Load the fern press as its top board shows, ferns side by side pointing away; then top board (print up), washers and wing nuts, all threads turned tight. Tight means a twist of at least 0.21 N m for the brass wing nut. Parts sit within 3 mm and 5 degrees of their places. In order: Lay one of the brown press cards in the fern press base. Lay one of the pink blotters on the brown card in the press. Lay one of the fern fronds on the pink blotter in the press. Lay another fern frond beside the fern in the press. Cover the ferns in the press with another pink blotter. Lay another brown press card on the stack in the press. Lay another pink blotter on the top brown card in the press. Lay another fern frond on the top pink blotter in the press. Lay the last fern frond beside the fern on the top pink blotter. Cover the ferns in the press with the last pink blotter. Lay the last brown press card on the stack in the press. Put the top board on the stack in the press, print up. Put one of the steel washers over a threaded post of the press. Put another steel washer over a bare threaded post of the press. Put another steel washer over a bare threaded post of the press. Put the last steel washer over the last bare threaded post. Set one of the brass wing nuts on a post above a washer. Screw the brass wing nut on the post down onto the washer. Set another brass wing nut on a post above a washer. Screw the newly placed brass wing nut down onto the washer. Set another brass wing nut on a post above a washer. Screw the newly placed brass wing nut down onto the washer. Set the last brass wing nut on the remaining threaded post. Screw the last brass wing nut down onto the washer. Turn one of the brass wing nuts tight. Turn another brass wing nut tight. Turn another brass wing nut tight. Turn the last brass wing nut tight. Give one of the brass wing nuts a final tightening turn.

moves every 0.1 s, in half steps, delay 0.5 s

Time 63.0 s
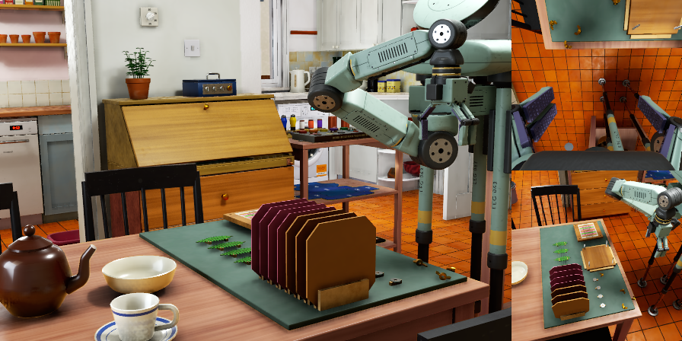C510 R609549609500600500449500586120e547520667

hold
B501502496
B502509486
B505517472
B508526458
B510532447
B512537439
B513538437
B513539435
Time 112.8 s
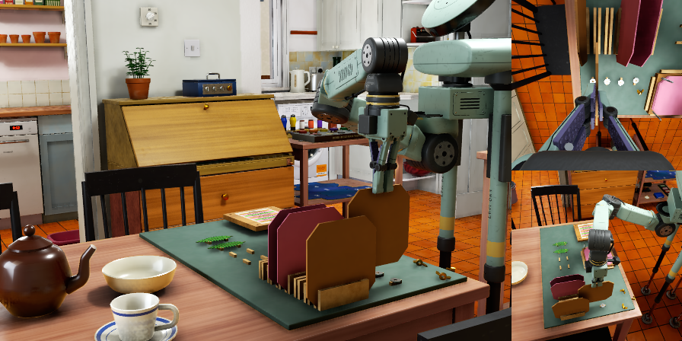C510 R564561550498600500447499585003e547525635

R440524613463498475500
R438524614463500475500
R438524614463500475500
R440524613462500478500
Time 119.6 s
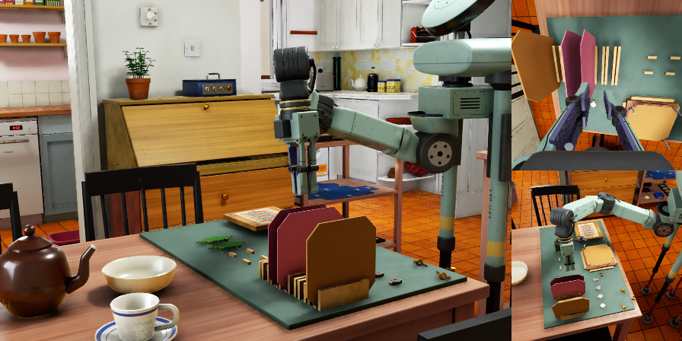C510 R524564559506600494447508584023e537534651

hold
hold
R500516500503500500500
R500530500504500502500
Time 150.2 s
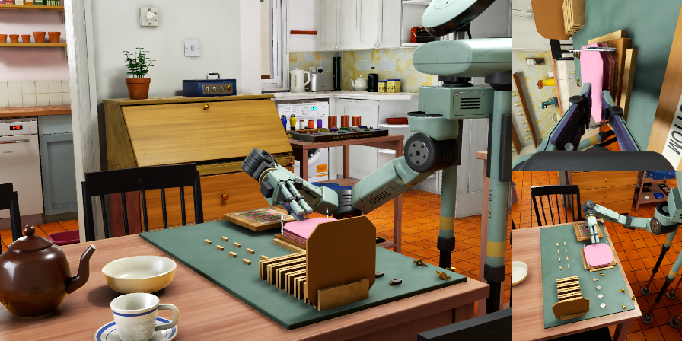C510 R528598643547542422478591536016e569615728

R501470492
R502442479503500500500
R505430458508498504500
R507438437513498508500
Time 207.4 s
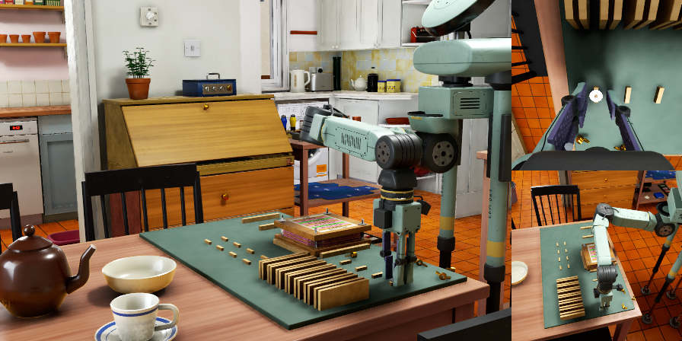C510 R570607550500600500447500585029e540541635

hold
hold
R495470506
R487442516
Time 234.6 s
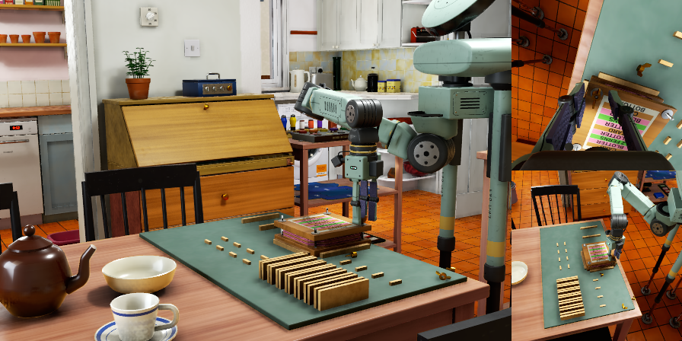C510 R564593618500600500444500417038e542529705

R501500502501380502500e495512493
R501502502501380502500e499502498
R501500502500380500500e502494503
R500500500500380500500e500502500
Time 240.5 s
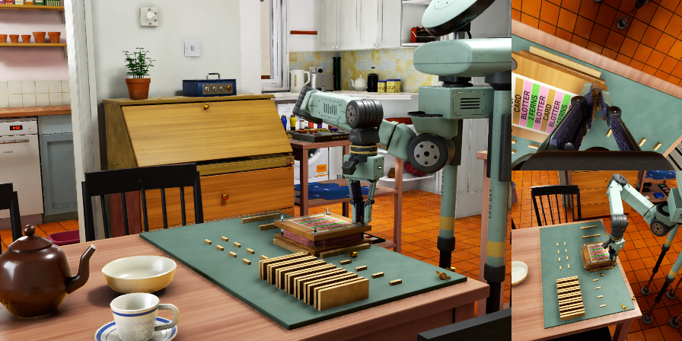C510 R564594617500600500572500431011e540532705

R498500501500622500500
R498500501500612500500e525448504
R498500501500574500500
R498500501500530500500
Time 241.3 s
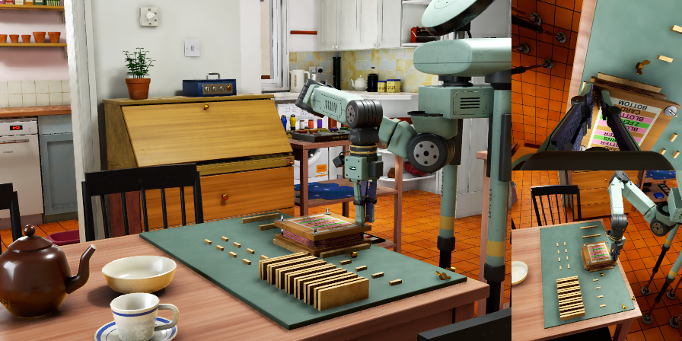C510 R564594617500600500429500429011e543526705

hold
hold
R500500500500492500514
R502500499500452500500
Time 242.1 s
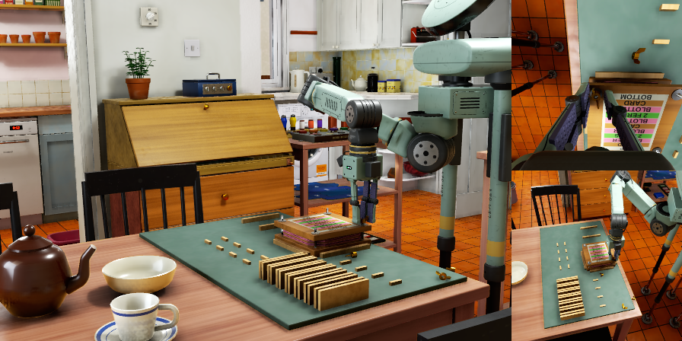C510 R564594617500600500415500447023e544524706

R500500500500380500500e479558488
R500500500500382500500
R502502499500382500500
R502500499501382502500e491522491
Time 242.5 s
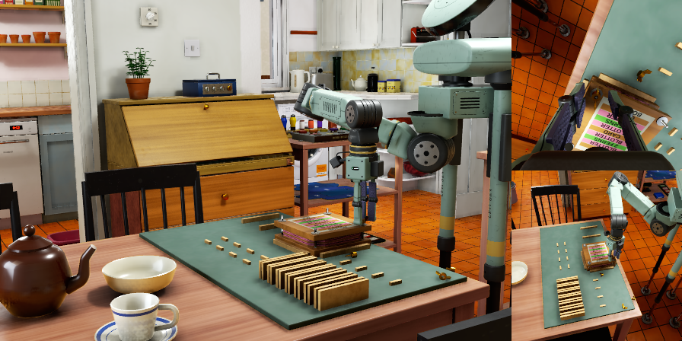C510 R564594617500600500453500412038e540531705

R501500502501380502500e497512495
R501500502500378500500e503494500
R501502502500380500500e502500499
R500500500500378500500e502492503
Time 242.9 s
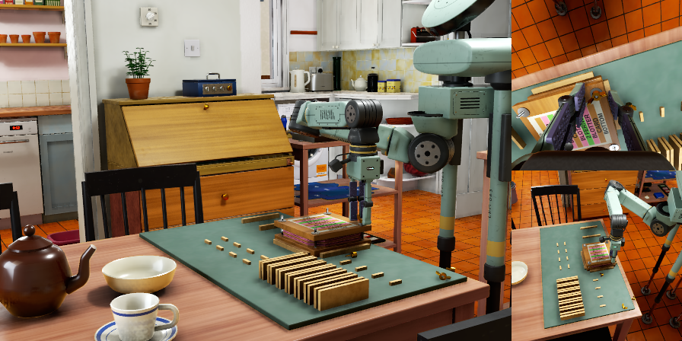C510 R564594617500600500535500406037e536543703

R500500500500380500500e500502497
R498500501500380500500e503496500
R500500500500378500500e499506498
R498500501501382502500e499504498
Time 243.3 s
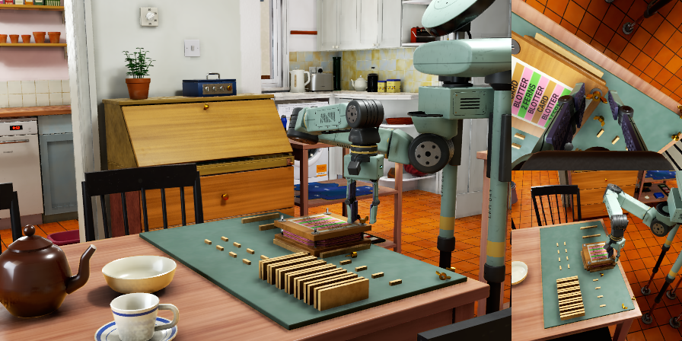C510 R564594617500600500593500463037e535547702

R500500500500378500500e499504498
R500500500500380500500e501498502
R500500500500380500500e502496499
R498500501501382502500e500498500
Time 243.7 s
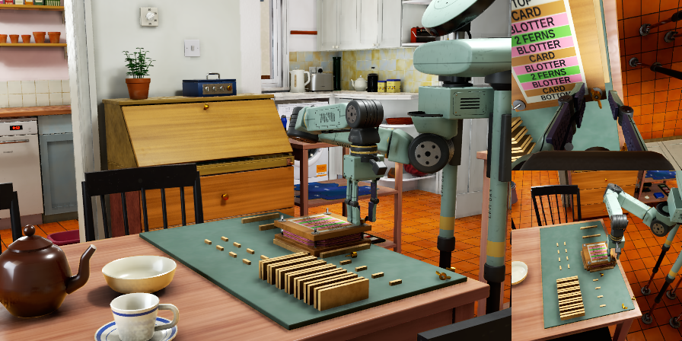C510 R564594617500600500589500546037e535546702

R498500501501378502500e500498500
R500500500500380500500e502498499
R500500500500380500500e501500502
R499500498500380500500e498508494
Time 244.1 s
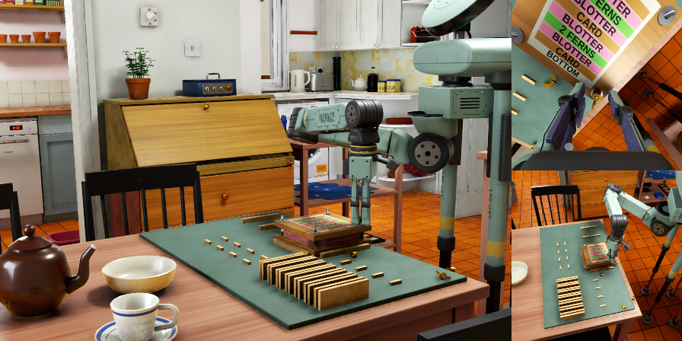C510 R564594617500600500524500597037e535547702

R499500498501380502500e499500498
R499500498501380502500
R500500500500386500500e494524492
R502500499500426500500
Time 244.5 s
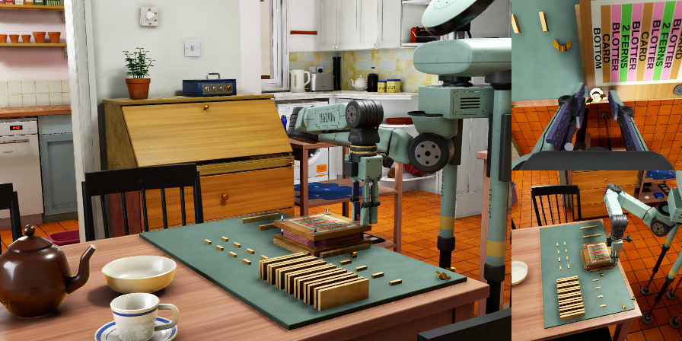C510 R564594617500600500444500583037e535546702

R500500500500470500500
hold
hold
R500500500500502500483
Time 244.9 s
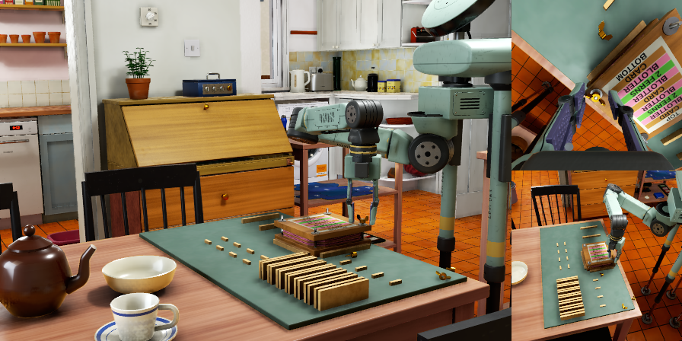C510 R564594617499600500401499514037e535548702

hold
hold
hold
hold
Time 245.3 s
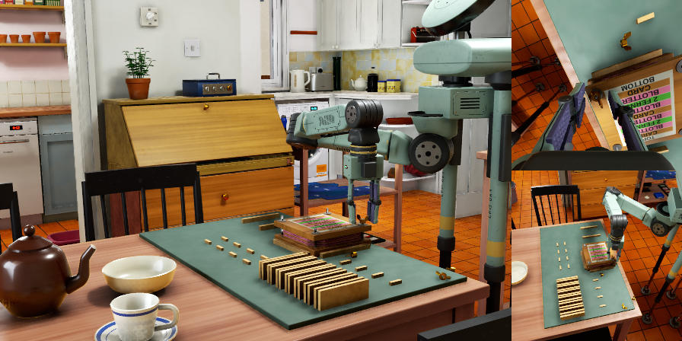C510 R564594617500600500402500480037e534551701

hold
R499500498500508500479
R500500500500546500500
R498500501500590500500
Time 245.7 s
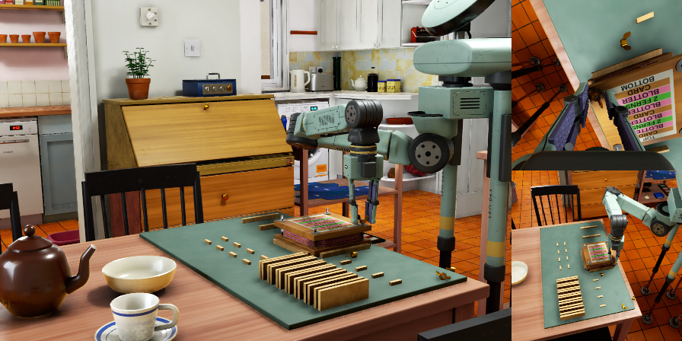C510 R564594617500600500402500481022e534551701

R497500502500616500500
R498500501500620500500
R501500502500622500500
R501500502500622500500
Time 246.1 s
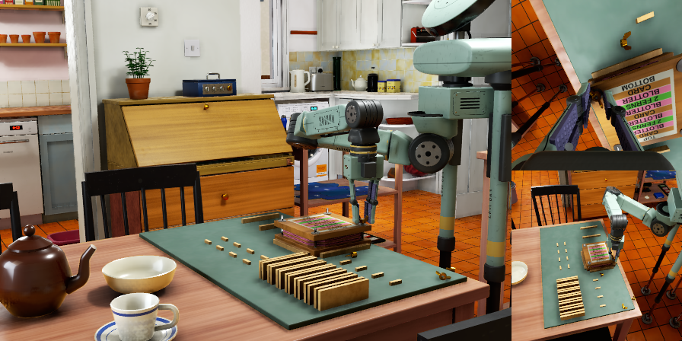C510 R564594617500600500402500483020e534551701

R501500502499620498500
R503500500499620498500e513470505
R503500500500620500500e507482503
R503500500500622500500e498502501
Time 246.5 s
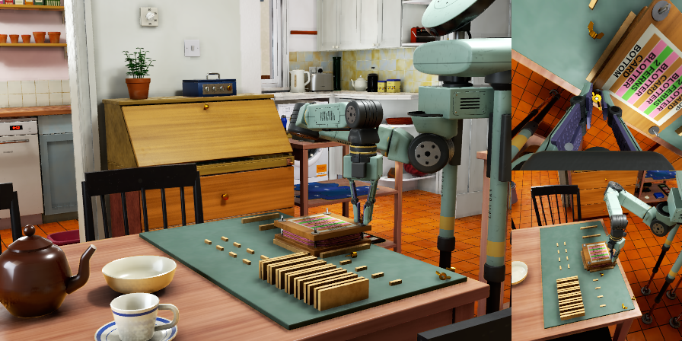C510 R564594617500600500414500551013e536542703

R502500499499620498500e504494502
R502500499497618500500e501502502
R502500499498620501500e500502500
R502500499498622501500e499502498
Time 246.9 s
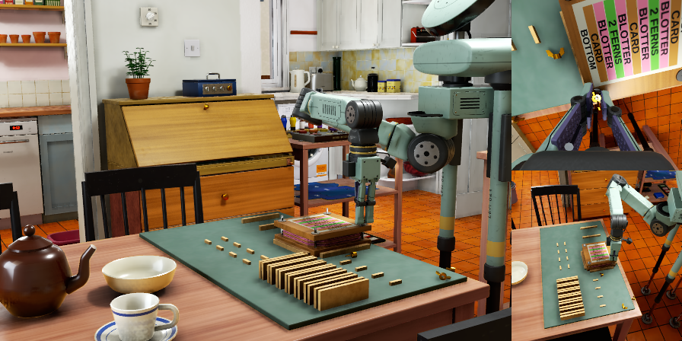C510 R564594618500600500481500598012e540533705

R500500497500620500500e496506498
R500500497500620500500e500496497
R500500497498620501500e498506497
R500500497498620501500e503492500
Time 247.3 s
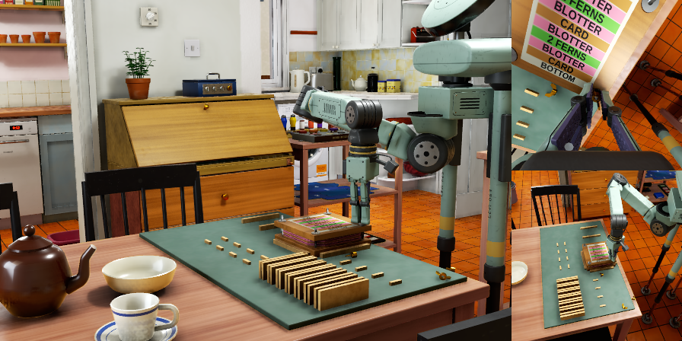C510 R564594618500600500561500579012e540532705

R499500496498620501500e499500498
R499500496500620500500e500498497
R498500497500620500500e498504497
R498500497498622501500e498506497
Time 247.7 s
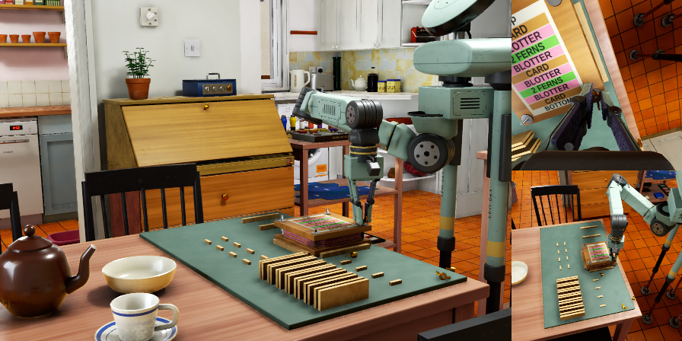C510 R564594618501600501600499506012e540532705

R498500497498620501500e500500500
R498500497500620500500e496506498
R499500498500620500500e503492500
R497500500500620500500e508482501
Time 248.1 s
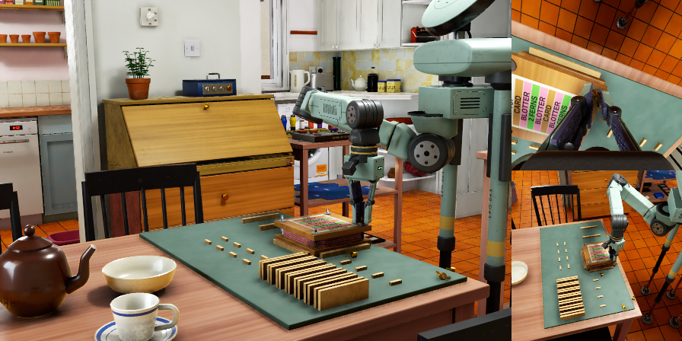C510 R564594618500600500578500438011e540532705

R497500500500622500500e507486503
R497500500500612500500
R497500500500572500500e508482501
R498500501500530500500
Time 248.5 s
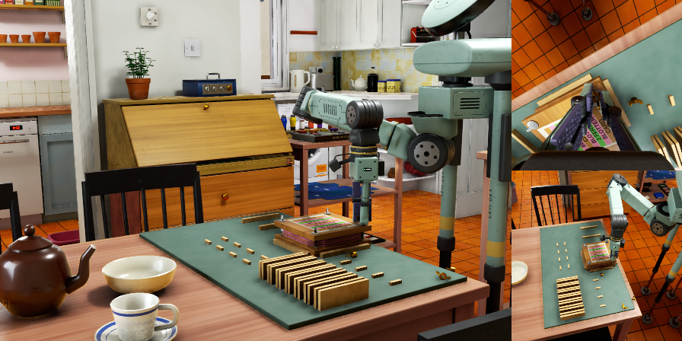C510 R564594617500600500494500400011e540533704

hold
hold
R500500500500500500511
hold
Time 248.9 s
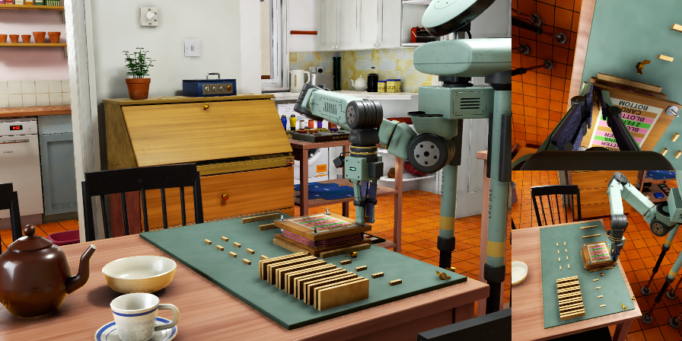C510 R564594617500600500423500437011e541529705

hold
hold
hold
hold
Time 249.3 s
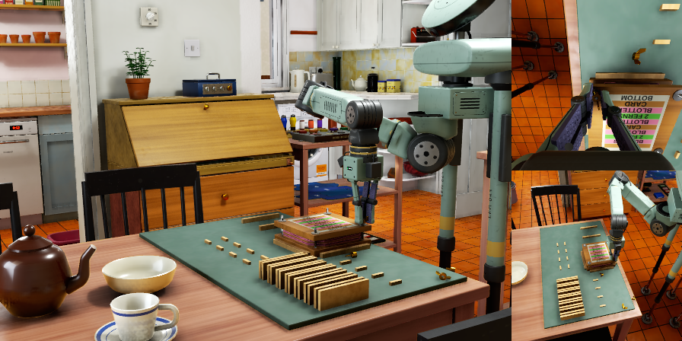C510 R564594617500600500415500448011e542528705

R500500500500492500515
R500500500500452500500
R500500500500410500500
R500500500500384500500e474560491
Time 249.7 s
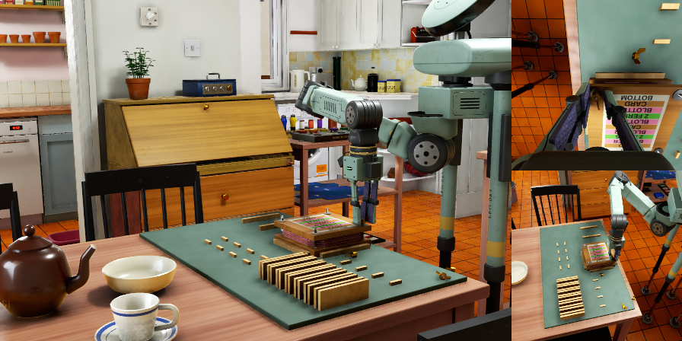C510 R564594617500600500415500448023e542528705

R500500500501378502500
R502500499501378502500
R502500499500380500500
R500500500500380500500e484556487
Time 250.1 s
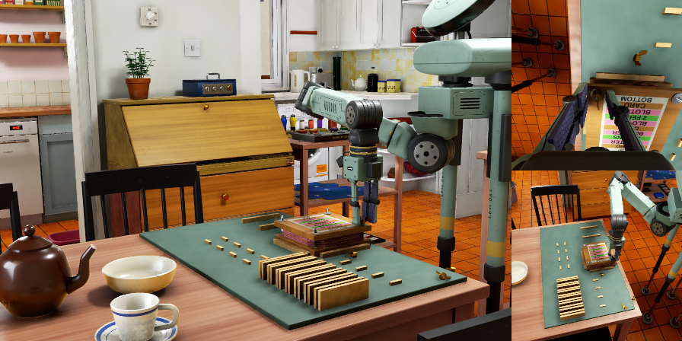C510 R564594617500600500417500444029e541529705

R500500500500378500500e492526496
R500500500500380500500e496514498
R501500502501378502500e502490503
R500500500500378500500e500500500
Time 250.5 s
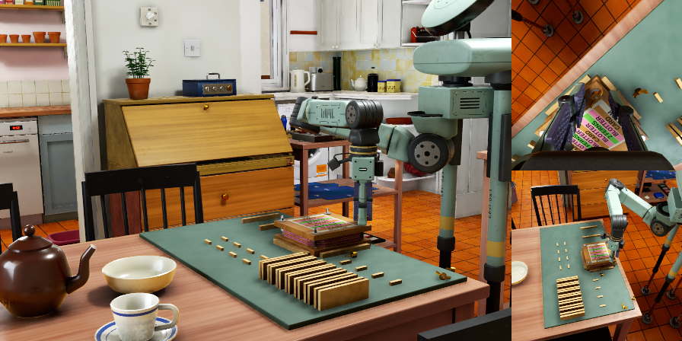C510 R564594617500600500493500400038e537540703

R500500500500378500500e503488505
R500500500500382500500
R501500502501378502500e501494502
R501500502500378500500e500502497
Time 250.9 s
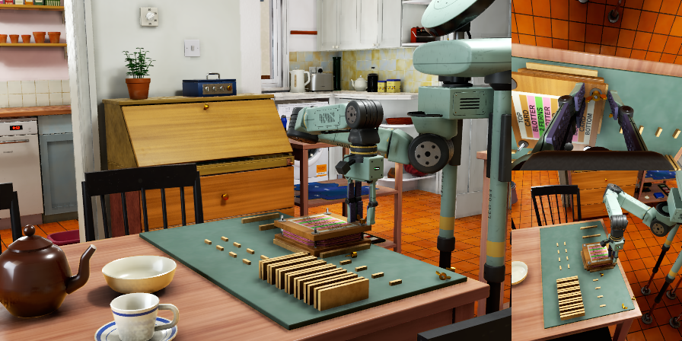C510 R564594617500600500570500428038e535547702

R498500501500380500500e502496503
R498500501500380500500e500506500
R498500501500380500500e502498499
R500500500500380500500e500500497
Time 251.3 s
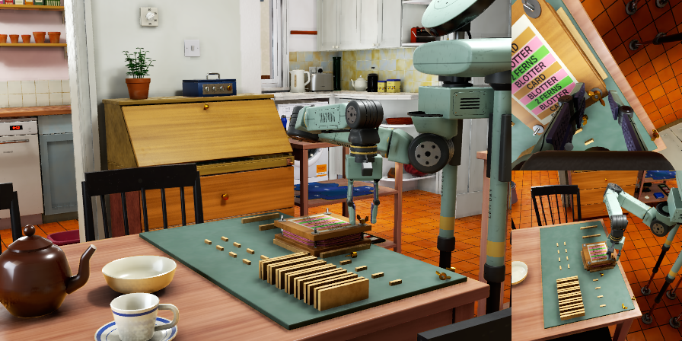C510 R564594617500600500600500505038e535547702

R500500500500380500500e501496502
R500500500501378502500e499500498
R500500500501380502500e500496500
R500500500500382500500e500502500
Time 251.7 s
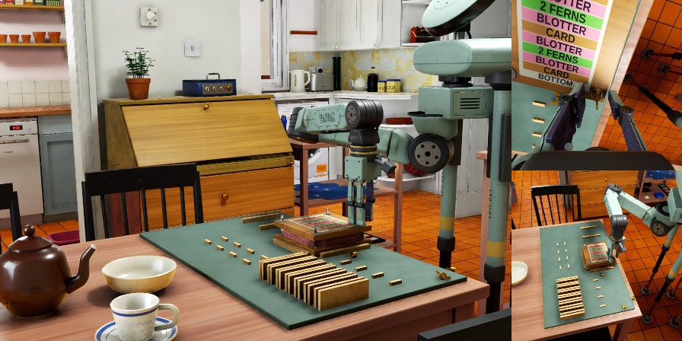C510 R564594617500600500562500579038e535547702

R498500501500380500500e503496500
R497498500500376500500e500502500
R499500498501380502500
R502500499500378500500
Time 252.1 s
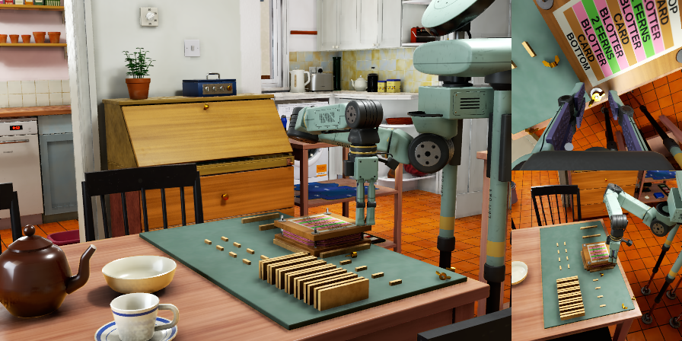C510 R564594618500600500481500598038e535547702

R502500499500388500500
R500500500500428500500
R500500500501468502500
hold
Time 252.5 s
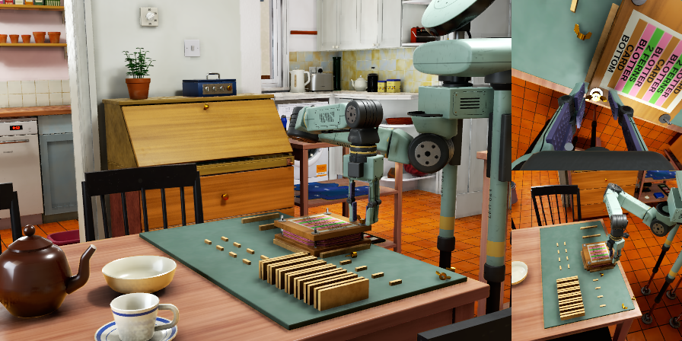C510 R564594618500600500414500552038e535546702

hold
R500500500500502500483
hold
hold
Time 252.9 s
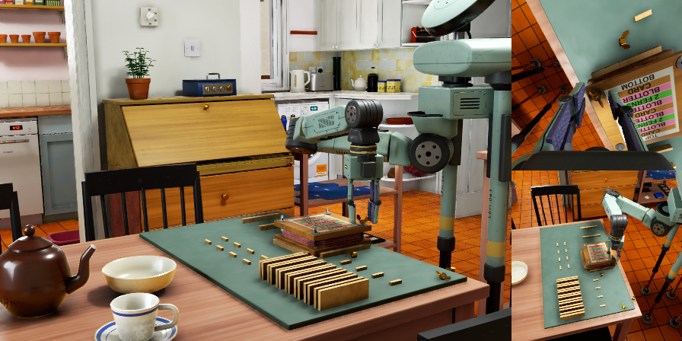C510 R564594617500600500402500481038e533555700

hold
hold
hold
hold
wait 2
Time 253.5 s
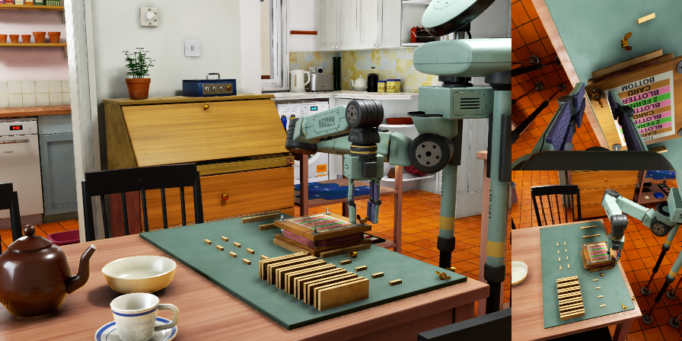C510 R564594617500600500402500479038e533554699

hold
R500500500500508500479
R500500500500546500500
R498500501500590500500e510458515
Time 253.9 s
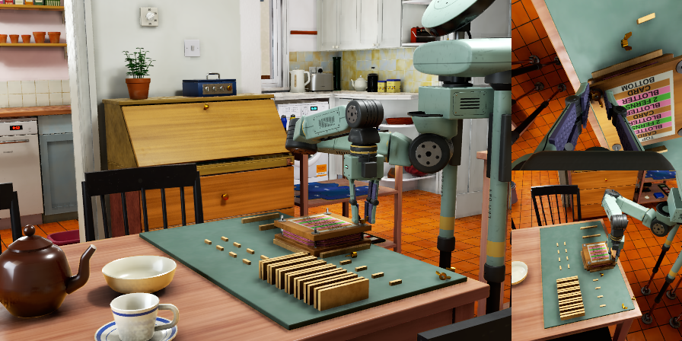C510 R564594617500600500402500479021e533554699

R497500500500614500500
R500500500499622498500
R500500500499620498500
R500500500500620500500
R500500500500622500500
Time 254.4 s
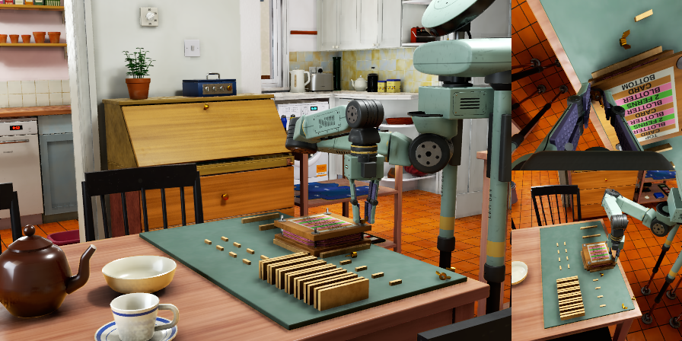C510 R564594617500600500400500491017e533553700

R502500499498620501500
R502500499498622501500e513466508
R502500499498620501500e508480504
R502500499497620500500e500504503
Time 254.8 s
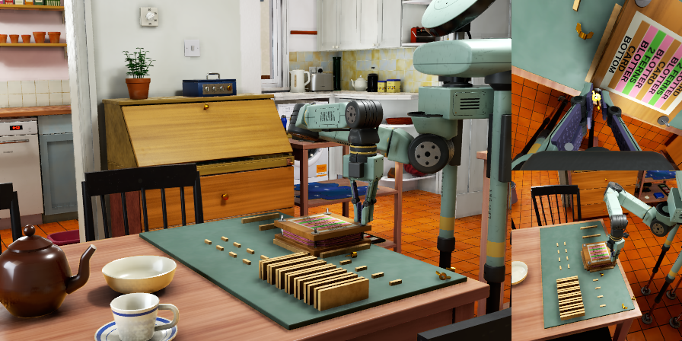C510 R564594617500600500425500566011e536543703

R502500499498622501500e503494500
R502500499498622501500e500502500
R502500499498620501500e501498502
R502500499498622501500e498504501
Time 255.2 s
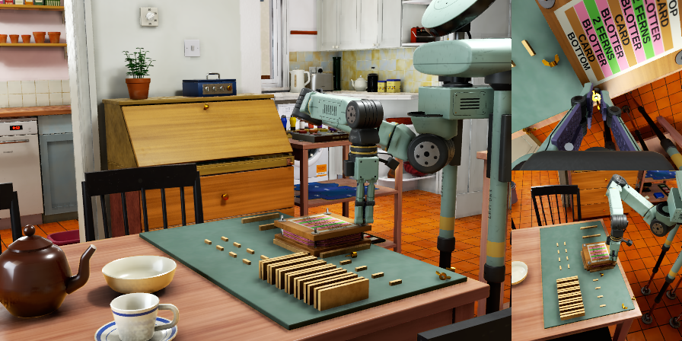C510 R564594618500600501500499600011e540533704

R500500497498622501500e497506500
R500500497498618501500e500500500
R499500498498622501500e501498502
R499500498498622501500e503494500
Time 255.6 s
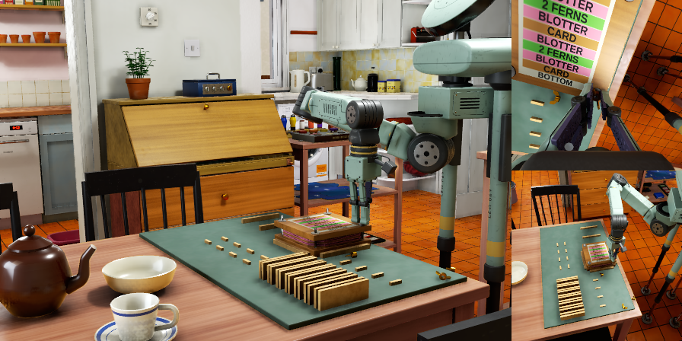C510 R564594618500600501575500566011e540532704

R499500498498620501500e499504498
R499500498500620500500e500498500
R499500498500620500500e499502498
R499500498500620500500e499504498
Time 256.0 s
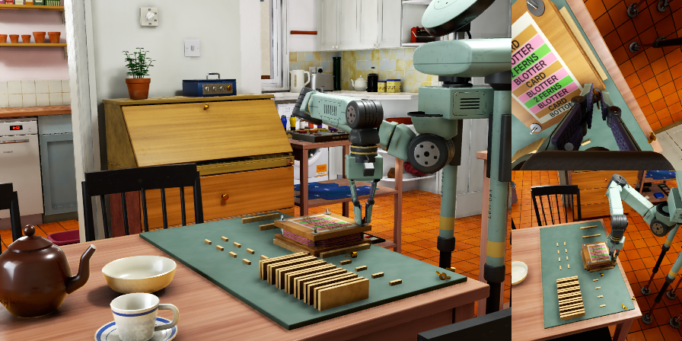C510 R564594617500600500599500488011e540533704

R500500500500622500500e499502498
R500500500500618500500e502496499
R500500500500620500500e503494500
R500500500500620500500
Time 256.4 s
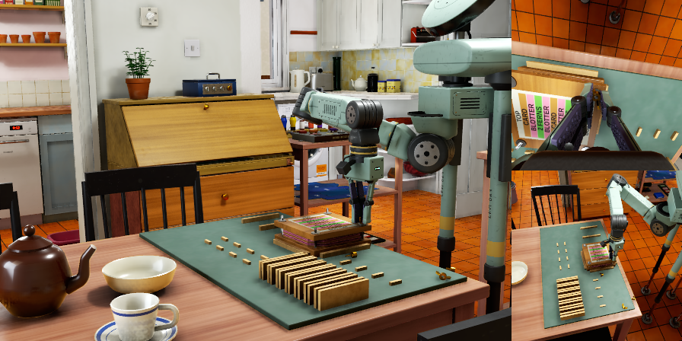C510 R564594617500600500556500417011e540532704

R500500500500614500500e520458503
R500500500500574500500
hold
hold
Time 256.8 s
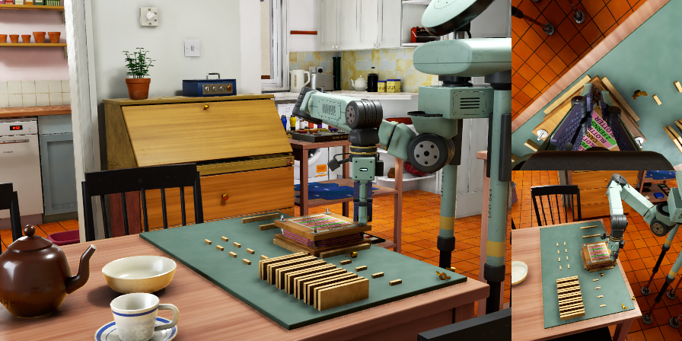C510 R564594617500600500476500403011e540532704

R500500500500500500500
R500500500500500500512
hold
hold
